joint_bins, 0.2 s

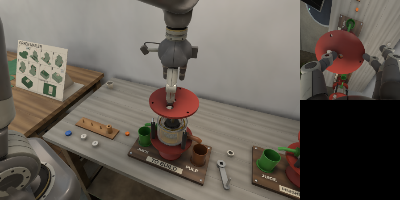R joints 5 10 -13 100 -21 84 -72, 528 -136 311, -1 1 -100, 87 49 0, 78, tips 0 -52 176, 30 95 176, 0 50 178, -30 95 176. Torso joints 703. Base. Camera 98 -404 658, 60 51 -61, 63 -77 -3

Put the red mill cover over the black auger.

128 129 128 130 129 125 129 105 128 128 128 128 128 128 128 128 128 128 128 128 128 128 128 128
